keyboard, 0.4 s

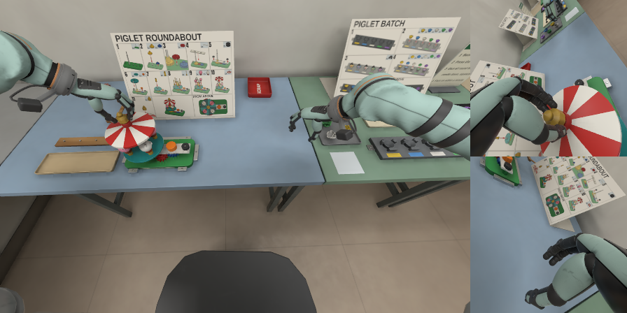R 204 393 338, 0 100 0, -70 0 71, 51, tips 13 8 105, 20 71 105, 5 71 106. L -311 325 337, -1 100 -1, -89 -1 -46, 25, tips 13 -20 105, 20 -57 105, 5 -57 105. Base. Head 1 46. Camera 515, 0 84 54, 100 0 0

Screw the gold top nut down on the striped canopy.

R> x1 L> q46 z5 thumb 0 2 0 index 0 -1 0 middle 0 -2 0
